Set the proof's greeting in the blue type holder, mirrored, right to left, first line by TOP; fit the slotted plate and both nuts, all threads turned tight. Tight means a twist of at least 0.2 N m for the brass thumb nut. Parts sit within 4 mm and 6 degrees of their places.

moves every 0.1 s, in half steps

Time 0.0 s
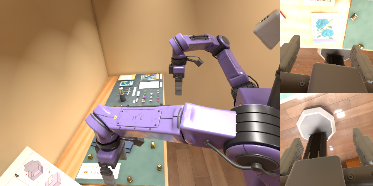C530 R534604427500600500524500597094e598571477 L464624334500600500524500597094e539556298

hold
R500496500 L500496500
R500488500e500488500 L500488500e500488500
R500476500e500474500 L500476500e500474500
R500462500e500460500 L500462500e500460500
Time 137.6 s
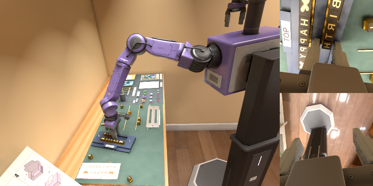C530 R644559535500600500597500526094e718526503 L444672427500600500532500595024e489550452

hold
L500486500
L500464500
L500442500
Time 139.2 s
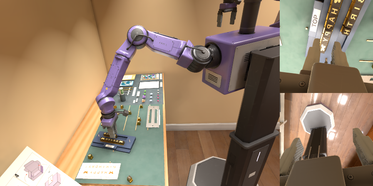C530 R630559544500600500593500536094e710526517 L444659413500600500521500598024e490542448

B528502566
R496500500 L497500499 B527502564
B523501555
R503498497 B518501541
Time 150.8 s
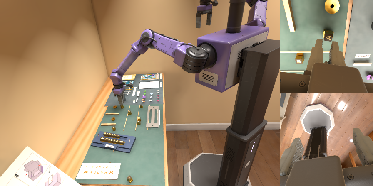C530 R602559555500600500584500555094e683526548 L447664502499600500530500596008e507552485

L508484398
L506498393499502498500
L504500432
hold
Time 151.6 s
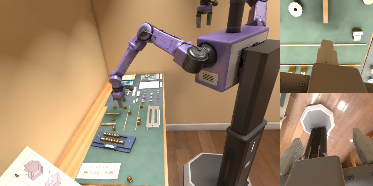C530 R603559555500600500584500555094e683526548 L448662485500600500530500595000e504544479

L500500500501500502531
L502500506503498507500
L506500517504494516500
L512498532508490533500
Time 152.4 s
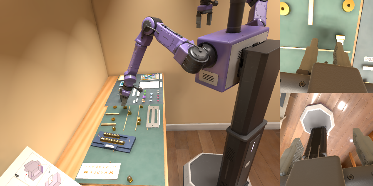C530 R603559555500600500584500555094e683526548 L452662494466594507520500598031e510536480

L518528547508480561500
L512534538508484548500
L511530528507490534500
hold
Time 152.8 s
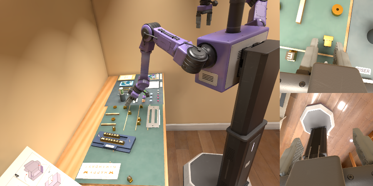C530 R602559555500600500584500555094e683526548 L455667502434575505508500600031e509545484

L503506503
L499500498501500502500
hold
hold
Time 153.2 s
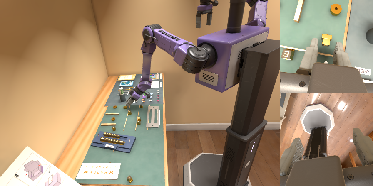C530 R602559555500600500584500555094e683526548 L456668502432573505507500600031e510547486

hold
hold
L492512501
L482524503498498501500
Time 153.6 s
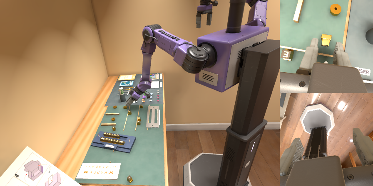C530 R603559555500600500584500555094e683526548 L455668503432573505508500600031e510547486

L479530502
L482524503
L487518501
L492512501
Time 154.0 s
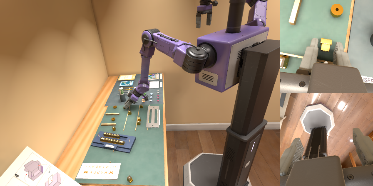C530 R602559555500600500584500555094e683526548 L452673503431573504507501600031e508553486

L496506500
L498502501500500500469
hold
hold
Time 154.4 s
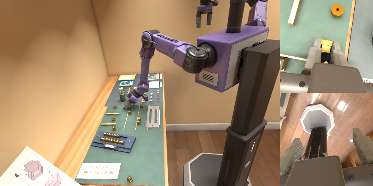C530 R602559555500600500584500555094e683526548 L451674503431573504507501600021e508554487

hold
L502496499
L502474499
L500454500
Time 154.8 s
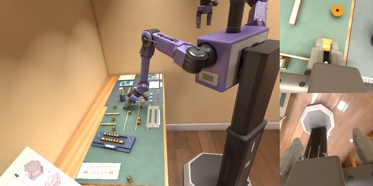C530 R602559555500600500584500555094e683526548 L451671503431573504507501600015e508552486

L498452501502500499500
L499470498500498496500
L499488492499488481500
L498500490500476466500e478480472
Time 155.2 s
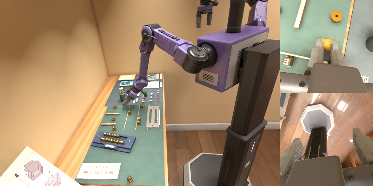C530 R603559555500600500584500555094e683526548 L451666502437577501502501600015e509546484

L499506492503468452500e441484435
L502508493506464444500e407498397
L502506493510460438500
L503504492514458437500
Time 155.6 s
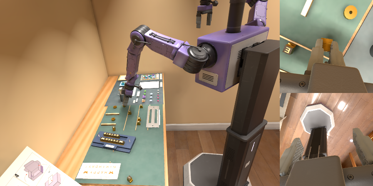C530 R602559555500600500584500555094e683526548 L451668501469595493478500597015e495545468

L504504494519458437500
L505502496523458438500
L503500497526458441500
L502498499531458441500
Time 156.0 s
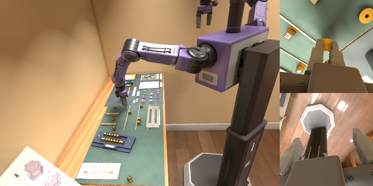C530 R602559555500600500584500555094e683526548 L452668501508600505452500588015e482556447

L500498500534458444500
L496496501537458447500
L495494504541458452500
L493492505545458455500
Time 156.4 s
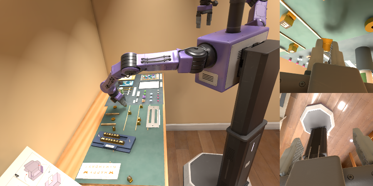C530 R602559555500600500584500555094e683526548 L451667501533589530433500574015e479568435

L493492505542462460500
L493494503539466468500e505554451
L494506502526478479500e506548470
L497520499513488491500
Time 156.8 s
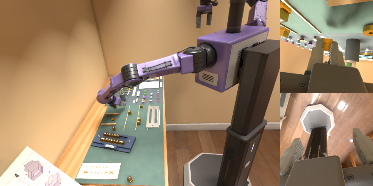C530 R602559555500600500584500555094e683526548 L450667502541569559418500557015e479578427

L501530502e505532502
L503530501e503526507
L503526501e504526505
L502520499
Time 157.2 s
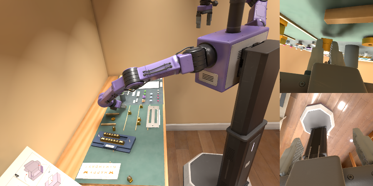C530 R602559555500600500584500555094e683526548 L450672502541569560417500556015e480583428

L502514499
L499508498
L500504500
hold
hold
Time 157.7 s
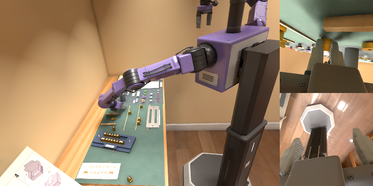C530 R602559555500600500584500555094e683526548 L450674502541569560417500556015e481585428

L503500501500500500513
hold
hold
L500500500
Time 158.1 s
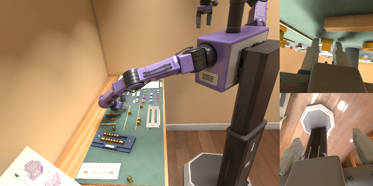C530 R602559555500600500584500555094e683526548 L450674502541569560417500556028e481585428

L500488500
L500464500
L499454498496500501500
L500464500491500505500
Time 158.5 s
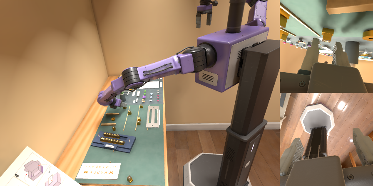C530 R602559555500600500584500555094e683526548 L450668502540570559417500556028e480582425

L502486499479500512500
L503502501464500523500
L500508500450500532500
L498508501444502539500
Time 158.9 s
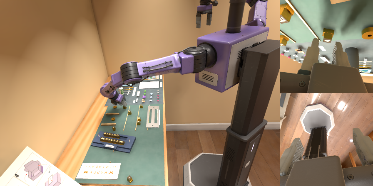C530 R602559555500600500584500555094e683526548 L450668502530584544417501556028e479575425

L497506499440500540500
L497504497440500540500
L497502497447500535500e505462569
L497500497463500525500
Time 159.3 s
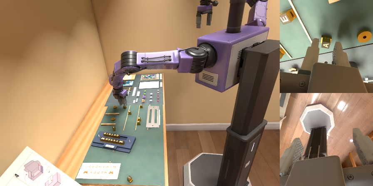C530 R602559555500600500584500555094e683526548 L450669501505600507417500556028e479566436

L497500499478500515500
L499500498490500506500
L499500498
hold
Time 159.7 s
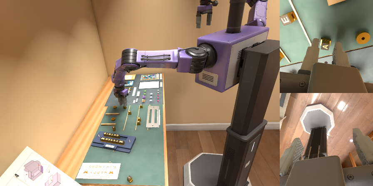C530 R602559555500600500584500555094e683526548 L449669501500600500417500556028e480564441

hold
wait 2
L505500507
L509500513501498502500
L514500518
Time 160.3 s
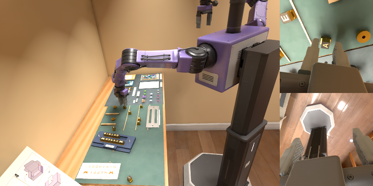C530 R602559555500600500584500555094e683526548 L450669502500600500417500556028e480564441

L514502518500496500500
L509510512
L504518505
L500524500
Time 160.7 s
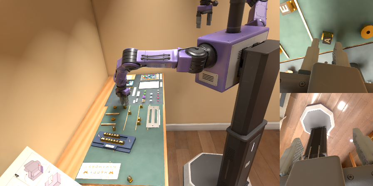C530 R602559555500600500584500555094e683526548 L452671505500600500416500554028e480565444

L498522501
L499518498
L500510500500500500472
hold
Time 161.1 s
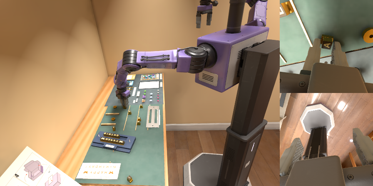C530 R602559555500600500584500555094e683526548 L452674505500600500416500554015e480567445

L500502500
hold
L500498500
L500476500
L499452498500502500500
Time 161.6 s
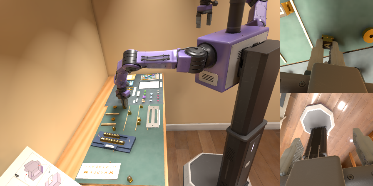C530 R602559555500600500584500555094e683526548 L452673505500600500416500554015e480567445

L501436487500506500500
L502440465500516500500
L501460429500532500500
L499482397498548501500
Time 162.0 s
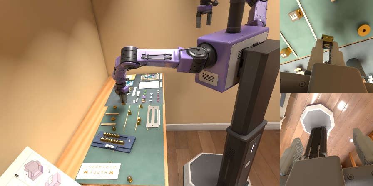C530 R603559555500600500584500555094e683526548 L452662499500600500422500563015e480560435

L499498376498556501500e506494386
L500500371498560501500
L501500380499556498500
L501500392497550499500
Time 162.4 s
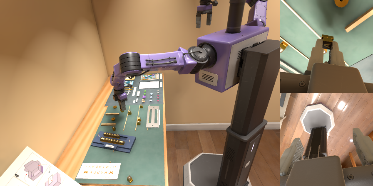C530 R602559555500600500584500555094e683526548 L451662476500600501450499587015e482561411

L503502402497546499500e551604371
L505504408498546501500e570642376
L505504406500546500500
L500502389498548501500
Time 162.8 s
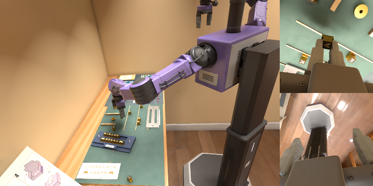C530 R602559555500600500584500555094e683526548 L452662459500600501478499598015e494583389

L497500375496554501500
L498500379496554501500
L498502396496546501500
L499504415498538501500
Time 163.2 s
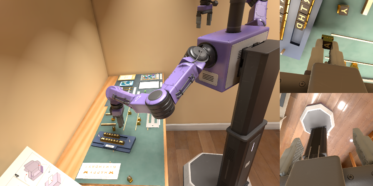C530 R602559555500600500584500555094e683526548 L452662438500600501511499599015e507589376

L498508423498532501500e526464468
L499508436498528501500e501426480
L498508451498522501500e483406494
L499506475e482430503
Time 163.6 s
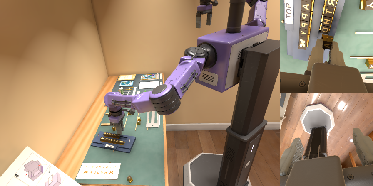C530 R602559555500600500584500555094e683526548 L452664426500600500528500596015e509578372

L500504489500506500500
hold
hold
hold
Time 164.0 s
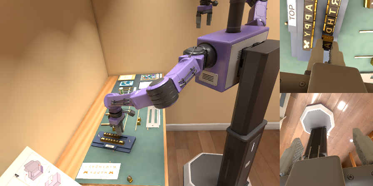C530 R602559555500600500584500555094e683526548 L452664424500600500533500595015e508574372

L503510501
L503520501
L501524502
L500522500
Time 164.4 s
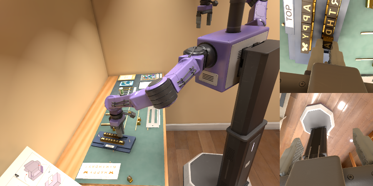C530 R602559555500600500584500555094e683526548 L452668424500600500533500595015e507574373

L500518500
L500516500
L499514503
L497514503
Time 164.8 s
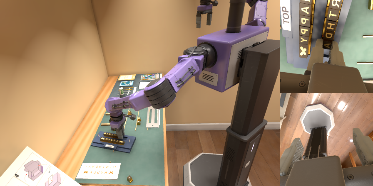C530 R602559555500600500584500555094e683526548 L452671424500600500532500595015e506575374

L498512501
hold
hold
L500502500500500500510
L500502500499500498509
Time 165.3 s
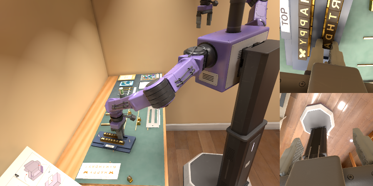C530 R602559555500600500584500555094e683526548 L452672424500600500532500595025e505575375

hold
hold
L500494500
L500474500
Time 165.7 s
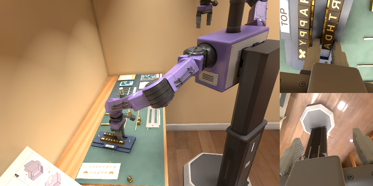C530 R602559555500600500584500555094e683526548 L452672424500600500532500595024e505575375

L500454500
L493458509500494500500
L483476524500488500504
L464492550500478500500
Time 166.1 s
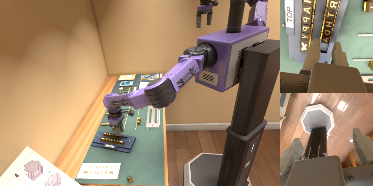C530 R603559555500600500584500555094e683526548 L450665426500600500529500596028e506575374

L445500575500468500500
L434506590500462500500
L434510590500460500500
L449512569501470502500
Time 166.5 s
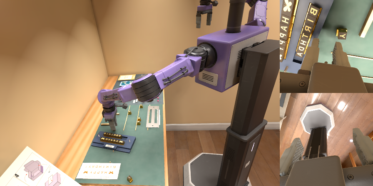C530 R602559555500600500584500555094e683526548 L439666441501600500507500600028e493574388

L468512545501480502500
L486508520501490502500
hold
hold
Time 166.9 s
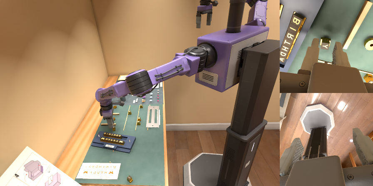C530 R602559555500600500584500555094e683526548 L435668447500600500497500600028e488573395

hold
hold
L502510499
L504520499500498500500
